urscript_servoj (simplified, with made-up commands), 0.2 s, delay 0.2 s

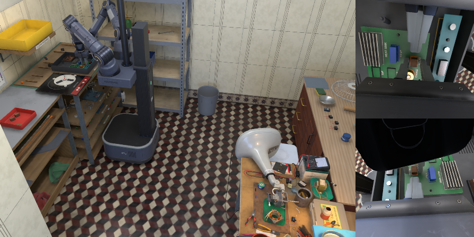R joints 43 51 26 107 7 38 -121, 413 -163 58, -1 73 -68, 100 2 0, 0. L joints -30 66 10 90 -34 38 -25, 410 -117 45, 0 -10 -99, -100 -1 0, 27. Torso joints 558. Base. Camera -837 2081 1316, 14 -77 -62, -98 -19 1
right: servoj([0.7445, 0.8834, 0.4521, 1.8615, 0.1245, 0.6582, -2.1032])
right: rq_move(255)
left: servoj([-0.5275, 1.1449, 0.1659, 1.5725, -0.6010, 0.6653, -0.4326])
left: rq_move(193)
set_torso([0.558])
set_base([0.000, 0.000, 0.0000])

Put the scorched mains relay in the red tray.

right: servoj([0.7272, 0.9009, 0.4270, 1.8617, 0.1074, 0.6241, -2.0929])
right: rq_move(254)
left: servoj([-0.5274, 1.1432, 0.1693, 1.5668, -0.5978, 0.6746, -0.4354])
left: rq_move(255)
set_torso([0.557])
